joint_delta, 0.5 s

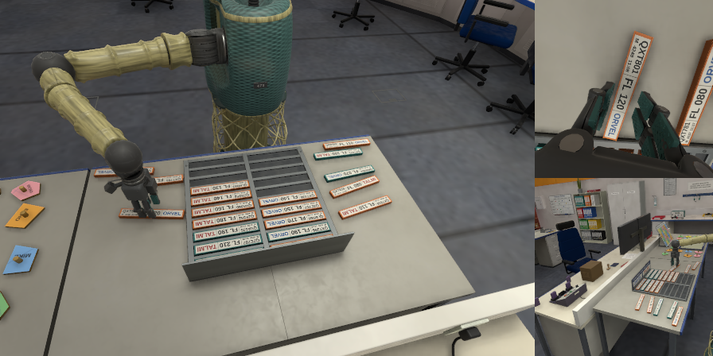R joints 106 74 73 108 -87 -87 137, 666 -480 51, 0 0 -100, -97 24 0, 41. Torso joints 542. Base. Camera 1237 -272 817, -61 20 -77, 25 97 5

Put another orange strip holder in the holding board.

R489499486501490523502500 B500500500
